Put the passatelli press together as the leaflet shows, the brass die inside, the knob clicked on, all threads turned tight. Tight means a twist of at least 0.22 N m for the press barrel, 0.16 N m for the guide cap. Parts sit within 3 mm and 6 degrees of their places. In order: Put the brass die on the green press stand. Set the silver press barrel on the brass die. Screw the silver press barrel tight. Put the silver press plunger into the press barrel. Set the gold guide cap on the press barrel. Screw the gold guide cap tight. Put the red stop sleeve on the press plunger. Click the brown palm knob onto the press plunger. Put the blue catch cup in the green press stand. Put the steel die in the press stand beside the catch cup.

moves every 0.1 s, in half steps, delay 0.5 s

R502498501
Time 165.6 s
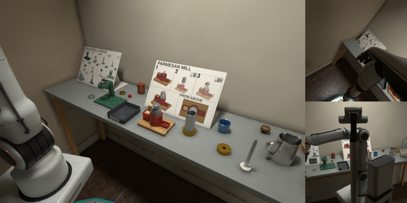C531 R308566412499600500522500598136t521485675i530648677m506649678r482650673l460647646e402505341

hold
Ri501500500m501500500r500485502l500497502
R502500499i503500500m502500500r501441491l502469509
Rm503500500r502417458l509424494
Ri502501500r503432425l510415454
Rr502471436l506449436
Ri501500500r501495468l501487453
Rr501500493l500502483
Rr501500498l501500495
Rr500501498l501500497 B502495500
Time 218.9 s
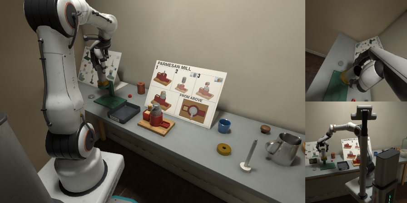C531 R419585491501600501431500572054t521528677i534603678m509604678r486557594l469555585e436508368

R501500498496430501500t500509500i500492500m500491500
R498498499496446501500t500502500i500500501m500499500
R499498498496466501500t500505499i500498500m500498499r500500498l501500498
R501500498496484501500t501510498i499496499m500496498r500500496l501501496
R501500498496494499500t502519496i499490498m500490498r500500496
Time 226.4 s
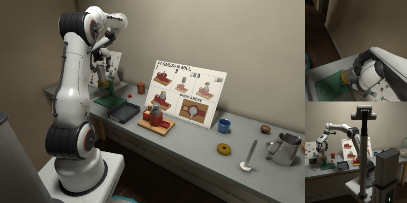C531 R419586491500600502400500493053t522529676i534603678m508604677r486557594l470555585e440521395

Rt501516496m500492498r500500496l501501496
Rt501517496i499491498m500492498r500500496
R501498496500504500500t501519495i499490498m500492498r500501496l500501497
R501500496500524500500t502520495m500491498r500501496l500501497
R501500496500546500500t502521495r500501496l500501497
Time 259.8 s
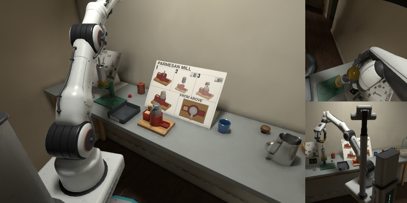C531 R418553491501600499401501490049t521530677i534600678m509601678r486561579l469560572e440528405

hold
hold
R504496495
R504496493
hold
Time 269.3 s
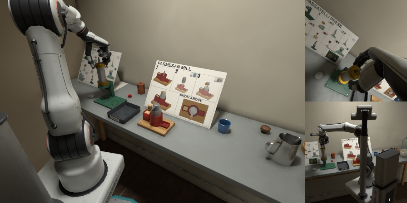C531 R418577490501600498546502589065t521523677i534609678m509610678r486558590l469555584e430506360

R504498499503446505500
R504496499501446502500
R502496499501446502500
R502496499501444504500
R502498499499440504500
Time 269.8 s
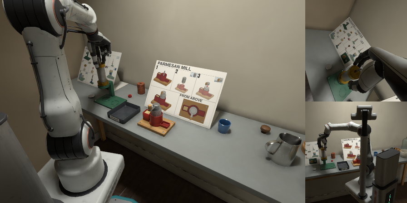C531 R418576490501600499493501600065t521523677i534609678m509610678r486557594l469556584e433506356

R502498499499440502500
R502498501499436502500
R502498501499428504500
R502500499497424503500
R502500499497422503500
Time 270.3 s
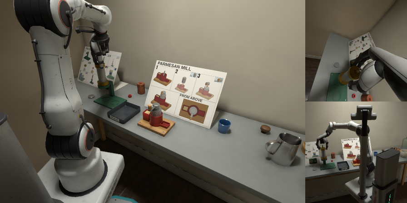C531 R418576490501600500448500585065t521523677i534609678m509610678r486557594l469556584e434506361

R502498499498422501500
R502498501498426501500t500506500i500493500m500493500
R500498500496436501500t500511500i500489500m500489500
R501500498496452501500t500506499i500497499m499497499r500500499l501500500
R501500498496474501500t501510498i499496499m499496498r500500496l501500497
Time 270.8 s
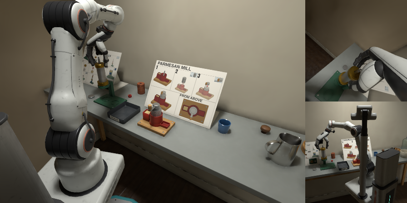C531 R418576491501600501406500535065t521523677i534609678m509610678r486557594l469556584e438512379

R501500496496488499500t501516496i499493498m500493497l501501496
Rt501517497i499491499r500500496
Rt500517497i499490498m500491498r500500496l501501496
Rr499500496
Rr499501496l500501497
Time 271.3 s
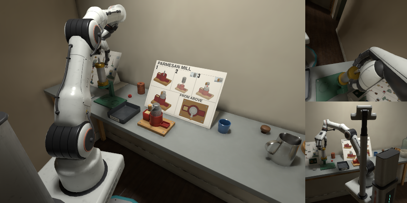C531 R418576491500600502402500478052t522530677i534603678m509604678r486557593l470556584e440524400

R501498496500512500500i499492499r500501496l500501497
R501498498500534500500
R501500496500558500500t502518497r500501496l500501497
R501500496502572501500
R503500497502580501500
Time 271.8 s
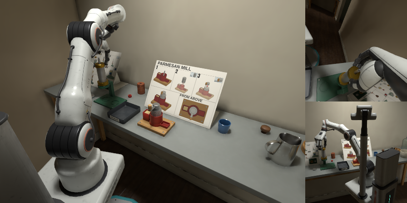C531 R418576491500600500403500475049t521531676i533602678m509602677r486557586l470557578e439526402

R503500497502582499500r499502499l500501498
R501500496504582499500
R502500494504576499500
R502500494504570499500r500502499
R501500496503566497500
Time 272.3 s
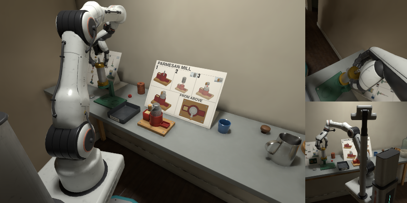C531 R418576491500600499402501521049t520531676i533601678m509602678r486558581l469559574e439518390

R501500496503562497500
R501502496503558497500
R501502496501554496500
R503502497501554496500
R501502496501554498500
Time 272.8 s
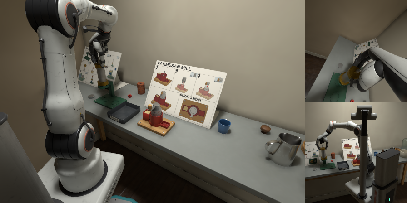C531 R418576491499600499440500580049t520532676i533602678m509603678r486561580l469560572e436508367

R501502496501554498500
R501502496499554496500
R501502496499554496500
R503502497499558498500
R503502497499570498500
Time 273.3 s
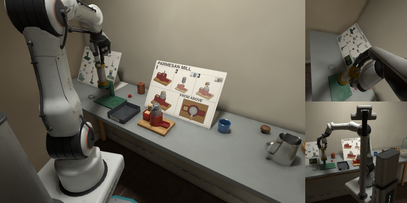C531 R418576491499600500490500599049t521532676i534602678m509603678r486561579l469560572e433506356

R503502497499578498500
R502502499497584497500
R502502499497588497500
R502500499497588497500
R503500497497584497500
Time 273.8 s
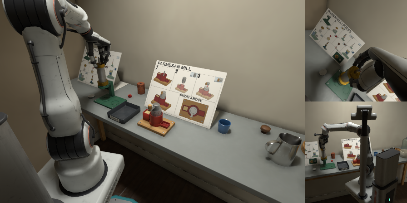C531 R418576491499600501542500591049t522532677i534603678m509603678r486561579l469560572e432506357

R503500497497582497500
R503500497496572499500t499517496i499491498
R503500497496554499500t499512498i499493499m500495499
R503500497496528499500t500504500i500498500m500498500
Rt501500500i500501500m500501500
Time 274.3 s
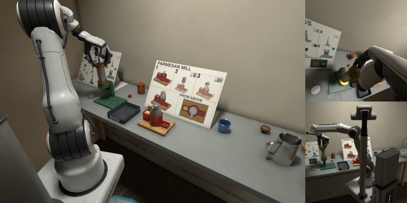C531 R418576491499600502594500533049t522532677i534602678m509602678r486561579l469560572e424511374

R503500497498496501500t501499500i500502500m500501500
R503500497500488500500t500499500i500502500m500502500
R503500497500470500500t500498500i500503500m500503500
R501498496500450500500t499494500i500505500m500506500r500499502l500499502
R501496496500434500500m500504500r500496505l500499504
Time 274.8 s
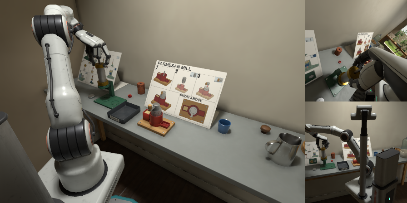C531 R418576491500600501599500485051t522530677i534602678m509603678r486561579l469560572e417521393

R501496496501424502500t499496500r500497509l501497508
R501496496501416502500t499499500r500500506l501498505
R502496494503412503500t499501500r500499504l502497505
R502496494503412503500r500500503l501498504
R501496496505416504500r500500503
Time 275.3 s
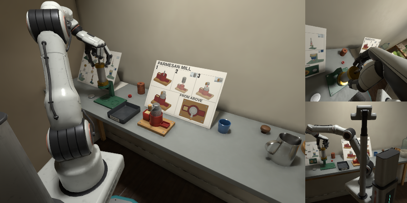C531 R418577491500600499599500514062t523525677i534608678m509608678r486561581l468559573e419517386

R501496496505424504500r500500503l500500503
R503496497503432503500r500500503
R502494499503440503500r500499502
R502496499503446505500
R504496499503448505500
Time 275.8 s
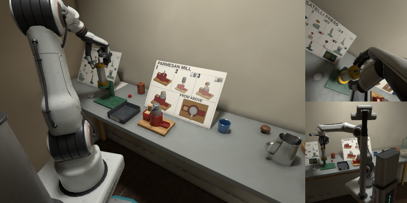C531 R418577490501600498559501581064t522524677i534609678m509609678r486558590l470555582e428507364

R504496499503448503500
R502496499503448503500
R502496499501448504500
R504496499501448504500
R502498499501444502500
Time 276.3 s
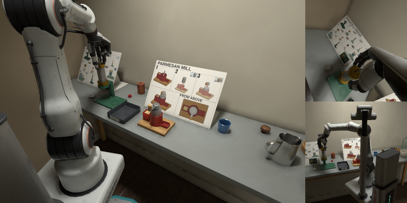C531 R418577490501600498502502600064t522524677i534609678m509609678r486557593l470555584e432506356

R502498499499440502500
R502498501499438504500
R502498501499432504500
R502498501499426504500
R502498501497422503500
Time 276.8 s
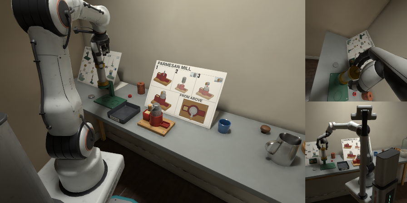C531 R418577490501600500454500589064t521524677i534609678m509609678r486557593l470555584e434506360

R502498499498418501500
R501500498498420501500t500504500i500496500m500497500
R500500500498428501500t500506500i500494500m500491500
R500500500496444501500i500494500m500495500
R501498498496464501500t500505500i500494500m500499500
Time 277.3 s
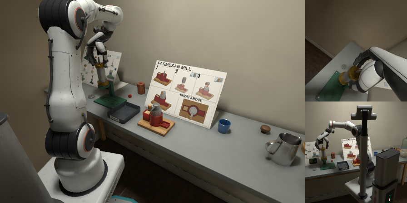C531 R419577491501600501410500543064t522524677i534609678m509609678r486557593l470555584e438511376

R501498498496482501500t500505500i500494500
Rt500506499i499496499m500495499r500500499
Rt500513497i499494498m500491497r500500496l501501497
Rt501519496i498491498m500489497l501501496
Rt501518496r500500496
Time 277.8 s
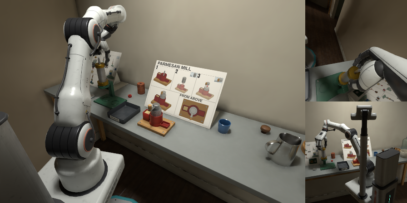C531 R418577491500600502402500480053t522529677i534603678m509604678r486557593l470555584e440523399

R501498496500504500500t501519496i499490498m500489497r500500496l501501496
R501498496500524500500r500500496
R501498496500546500500r500501496l501501497
R503498497501564498500r500501496l500501497
R503498497502578499500
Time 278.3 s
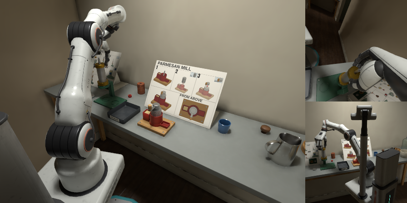C531 R418577491500600500403500475049t522531677i534602678m509602678r486557590l470556581e440526403

R503498497502582499500r499501496l500501497
R504498495504580499500
R502498494504580499500
R502498494504574499500t502519496r500502499l500501499
R504500495503566497500
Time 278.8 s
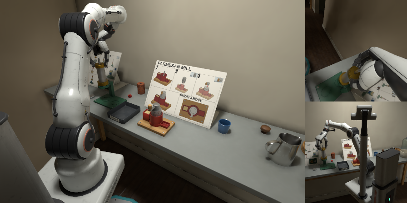C531 R418577491501600498401501513049t521531677i534601678m509602678r486558583l470558576e440519393

R502500494503562497500
R502500494503558497500r499502499
R502500494501556496500
R502500494501554498500
R502500494501552498500
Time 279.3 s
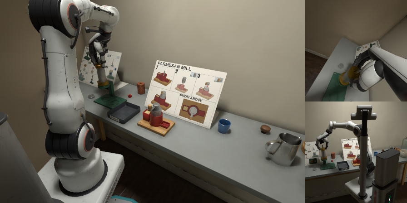C531 R418577491499600499435500576049t521531677i534601678m509602678r486559580l469559573e436508369

R502500494499552498500
R502500494499552496500
R502500494499554496500
R502500494499556498500
R501500496499564498500
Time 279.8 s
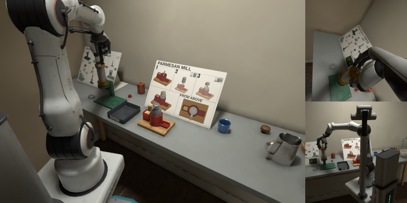C531 R418577491499600500483500599049t522532677i534601678m509602678r485561579l469560573e434506357

R501500496499572498500
R501500496497580497500
R503500497497584497500
R503500497497586497500
R503500497497586497500
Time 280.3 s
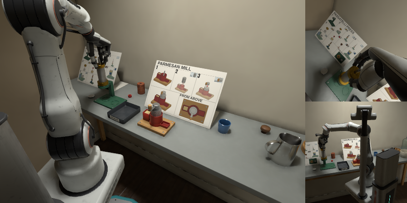C531 R418577491499600501534500594049t522532677i535602678m509602678r485561579l469560573e432506356

R501498498496584499500
R503498497496578499500
R503498497496566499500
R501498496498548499500t500511498i499495499m500495499
Rt500501500i500499500m500499500
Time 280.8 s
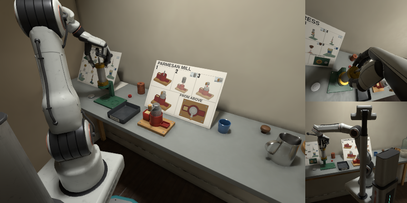C531 R418577491500600501590500543049t523531677i535601678m509602678r485561579l469560573e425509371

R501498496498502499500t500499500i500501500m500501500
R501500496498494499500t500499500i500502500m500502500
R503500497498482501500t500499500i500502500m500502500
R503498497498462501500t500498500i500503500m500503500
R503498497500444500500t499494500i500505500m500505500r500499502l500499502
